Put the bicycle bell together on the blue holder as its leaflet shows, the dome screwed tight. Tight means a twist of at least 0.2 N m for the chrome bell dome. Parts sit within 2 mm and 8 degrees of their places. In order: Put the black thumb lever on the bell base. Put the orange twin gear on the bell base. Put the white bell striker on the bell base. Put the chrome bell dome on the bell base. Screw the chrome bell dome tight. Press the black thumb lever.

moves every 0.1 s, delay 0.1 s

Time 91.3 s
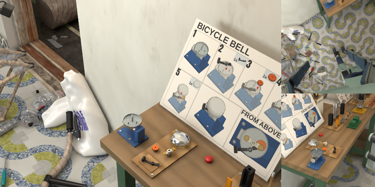C543 R398679463500600500545500411138e357575393

hold
B504500500
B516501500
B531502500
B544503500
B553503500
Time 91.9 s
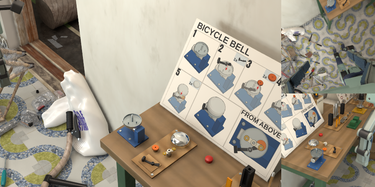C543 R405679468501600500545500411138e363575396

B557503500
B555503500
B550503500
B539502500
B525501500
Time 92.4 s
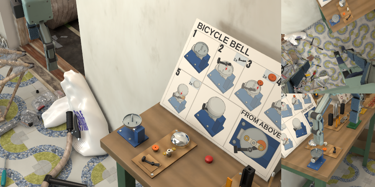C543 R431679482500600500545500411138e388575411

B510500500
hold
hold
hold
hold
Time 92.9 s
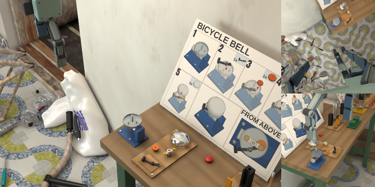C543 R434679484500600500545500411138e394575414

hold
hold
R508504497500498500460
R516510493500496500460
R526516487500493500460
R534519484500491500460
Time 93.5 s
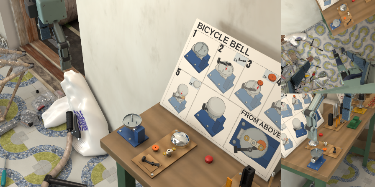C543 R438681483500600500547500412132e395575415

R542524481500491500460
R546527479500491500460
R548528478500491500460
R549528478500491499460
R547530479500490499460
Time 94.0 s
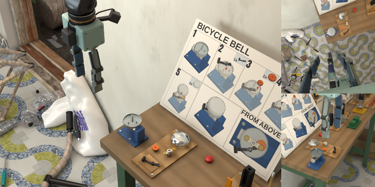C543 R460694472499600500562501422063e407579420

R546533478500490499468
R544536480501490499500
R540539481501491499500
R535544484500491499500
R529548487500490499500
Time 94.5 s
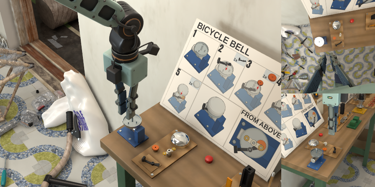C543 R484713460499600500575501434017e426589424

R519545492500490499500
R511539495500491499500
R505528499500494499500
R502519500
R500509500
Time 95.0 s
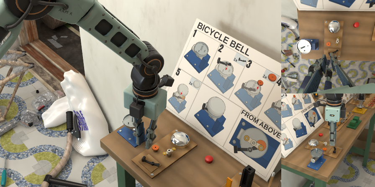C543 R494736455499600500585501448017e443603427

hold
hold
hold
hold
R500507498
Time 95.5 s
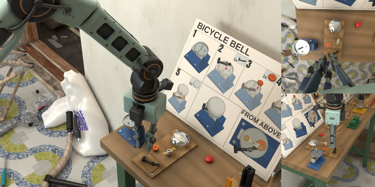C543 R494738455500600500585500448017e443603427

R499513495501499499500
R499518495
R499518497
R500514499500500499500
R500509499
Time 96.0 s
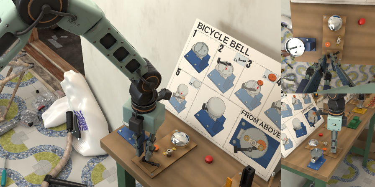C543 R494746453501600501586500448017e446606428

hold
hold
R500500500
hold
R500500500500500500484
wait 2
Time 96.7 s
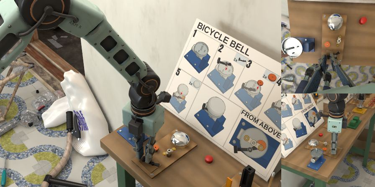C543 R494747453501600501586499448017e446607428

hold
hold
hold
R500499500
R500495500
R500488500
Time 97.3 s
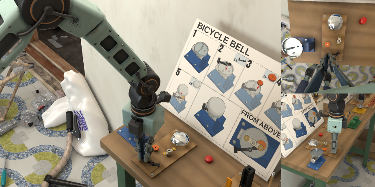C543 R494747453501600501586499448006e446607428

R500476500500497500500
R498466503500495500500
R491460513499494501500
R482461526499493501500
R473475539499493500500
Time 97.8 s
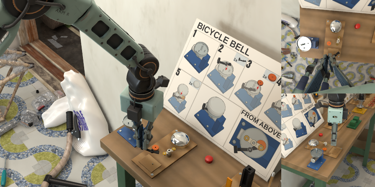C543 R491731457501600501589499455006e437596426

R467491545500493500500
R469501542500493501500
R477505532500493501500
R486509520501495500500
R493511510501496500500
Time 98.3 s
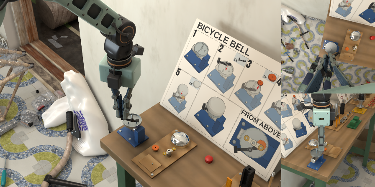C543 R478727476501600500594499466006e431596434

R498507502
hold
hold
R500500500
R500501500
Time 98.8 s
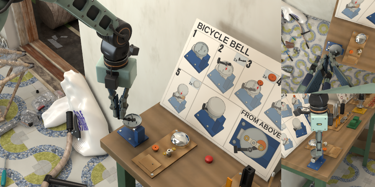C543 R476730479501600501595499469006e432598435

R499502500
R498504500500499500500
R499505500
R500505500
R500505500
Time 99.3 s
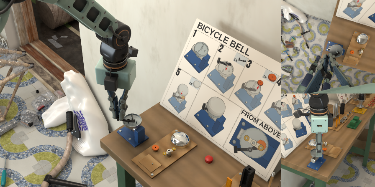C543 R476732479501600501595499470006e432598436

R500506500
R500505500
hold
R500501500
hold
hold
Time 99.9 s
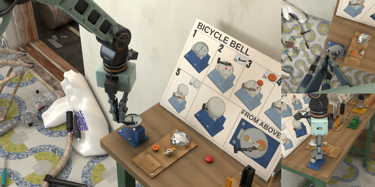C543 R476734479501600501595499470006e433599437

R500500500500500500510
R500500500500500500509
hold
hold
R500499500
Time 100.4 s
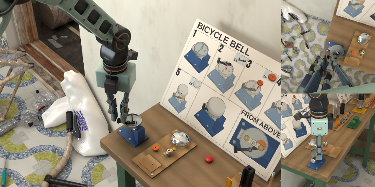C543 R476734479501600501595499470015e433599437

R500494500
R502488500500501500500
R508483496500506500500
R517482491500512500500
R531490485500517500500
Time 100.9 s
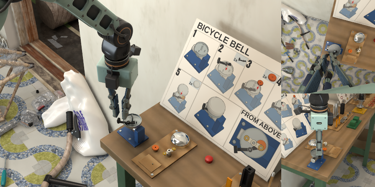C543 R478728477501600501593499464015e432597435

R542501479500519500500
R547508477500519501500
R545512477500519500500
R534518483500519500500
R523522489500519499500
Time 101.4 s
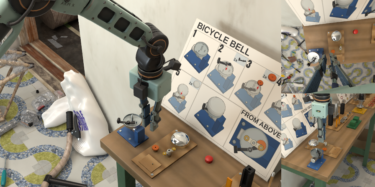C543 R500730466501600500575500434015e440603432

R512520495500515499500
R504514498500510499500
R500507499500505499500
hold
hold
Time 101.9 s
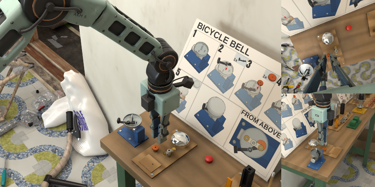C543 R505738463501600500560499420015e445610434

R500499500501500500500
hold
R500500500
hold
hold
R498506498500500500515
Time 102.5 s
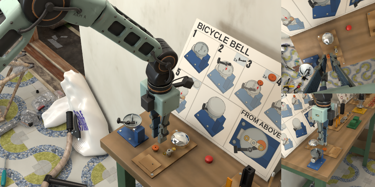C543 R505738464501600501560500420015e445609434

R495512497
R494516497
R496517498500500501500
R498514498
R500509499
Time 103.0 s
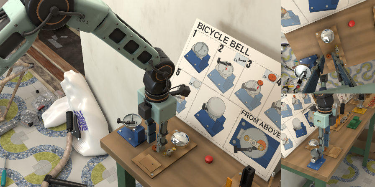C543 R502745462500600501560501420030e447612435

R500504500
hold
hold
hold
R500500500500500500479
hold
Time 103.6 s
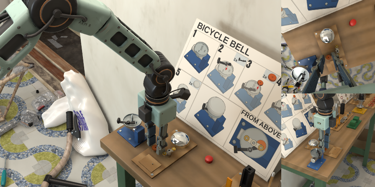C543 R502747462500600501560501420030e448613435

hold
hold
hold
hold
R500497500
R500491500
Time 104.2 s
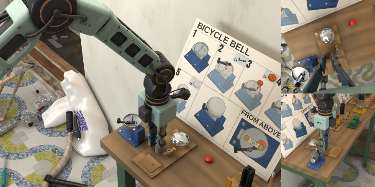C543 R503747462500600501560501420019e448613435

R500481500500508500500
R499470501500522500500
R493463507500532500500
R482461519499536500500
R474471527499538501500
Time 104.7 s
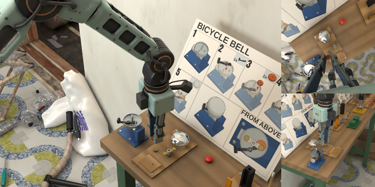C543 R501735463501600502535501406019e441606435

R471490528499538501500
R478505521500534501500
R488511513500527500500
R496510505500517500500
R499505502501507500500
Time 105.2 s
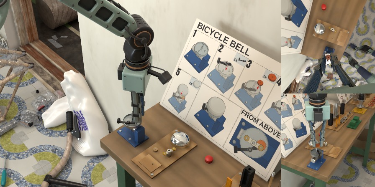C543 R490730476501600500471500404019e429603446

R500501500
hold
hold
hold
hold
R499502500
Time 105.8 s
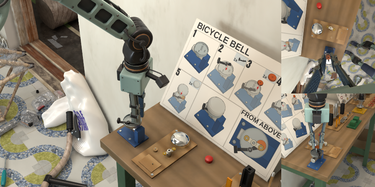C543 R490731476501600501466501406019e430604446

R498504501
R498504501
R499503500
R500503500
R501504500
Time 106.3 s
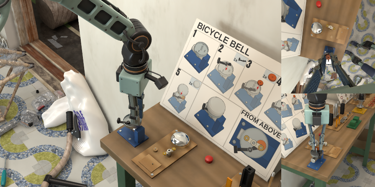C543 R489732476501600501466501406019e430604447

R501503500
R500502500
R500501500
hold
hold
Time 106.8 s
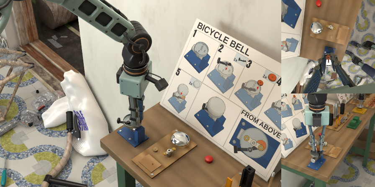C543 R489734476501600501466501406019e430605447

hold
R500500500500500500510
R500500500500500500507
hold
hold
R500497500
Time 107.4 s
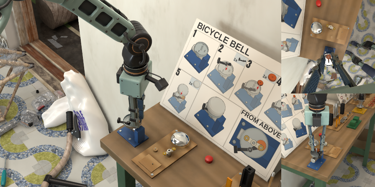C543 R489734476501600501466501406026e430605447

R501490499
R508485495500493500500e499495496
R520485487500481500500
R534491478500471500500
R547499471500467500500
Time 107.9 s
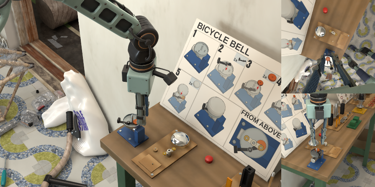C543 R495728472501600501484501401026e431603444

R548508470500466500500
R538516476500466500500
R525519484500469499500
R511517493500477499500
R503512498500485499500
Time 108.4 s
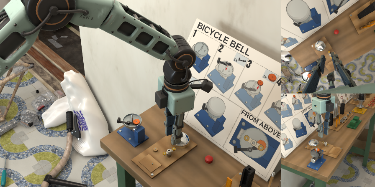C543 R514734459500600501543501410026e448612434

hold
R500501500
hold
R500500500500500500500
R498503499
R495508497
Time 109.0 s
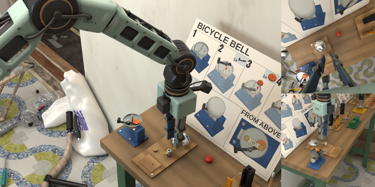C543 R515736459501600501551500414026e449613433

R494513496
R495517496
R496516497
R498512499
R499507500
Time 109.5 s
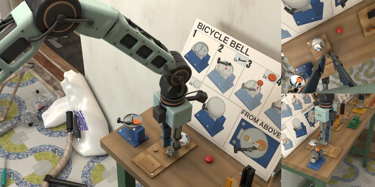C543 R512744457500600501551500414026e451615433

hold
hold
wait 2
R500500500500500500474
hold
hold
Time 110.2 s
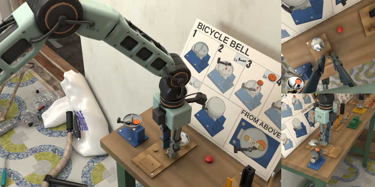C543 R512745457501600501551500414025e451616433

hold
hold
hold
R500499500
R500494500
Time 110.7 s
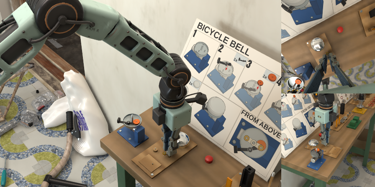C543 R512745457501600501551500414011e451616433

R500487500500497500500
R500475500500481500500
R498464502500463500500
R487457510500452500500
R474459519500449500500
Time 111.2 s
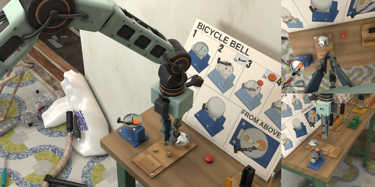C543 R511732458501600501579500439011e449610429

R461473530499448500500
R454490535499448500500
R457500533499448500500
R464501527500449500500
R476503518500458501500
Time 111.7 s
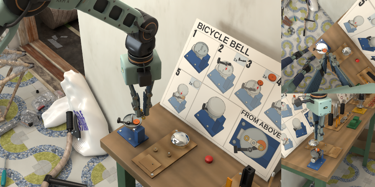C543 R490723474501600500594499533011e440599427

R487504511500471501500
R494504505501485501500
R498502501501495500500
hold
hold
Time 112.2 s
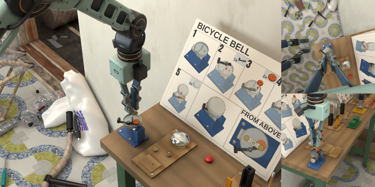C543 R485724479501600501576499566011e440600426

R500501500
R499503499
R499505499
R500505499
R500505500
R500505500
